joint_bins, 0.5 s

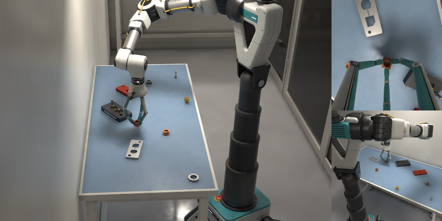R joints 69 52 -94 96 -108 70 -52, 473 -218 899, 3 0 -100, 18 -98 0, 22, tips 0 -17 199, 16 9 199, -15 8 200. Torso joints 527. Base. Camera 1281 1504 2113, -42 -75 -52, -88 48 1

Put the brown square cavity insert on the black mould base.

128 140 138 144 120 134 208 10 128 131 127 126 127 127 131 126 126 128 128 128 128
